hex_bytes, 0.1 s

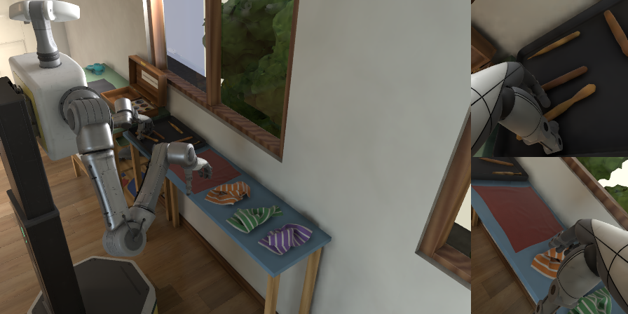R -130 1005 1306, 0 100 0, 45 0 90, 104, tips 9 -10 133, 25 112 135, 6 113 135, -11 113 131. L -426 1128 1842, -1 100 0, -55 -1 -84, 14, tips 16 -29 122, 18 -72 123, 7 -47 80, -11 -44 71. Base. Camera 1137, 1 56 83, 100 -3 0

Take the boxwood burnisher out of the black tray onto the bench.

800800800800800800000800800800800800800800800800800800800800800800800800800DCC800800800800800800800800800800800800800800800
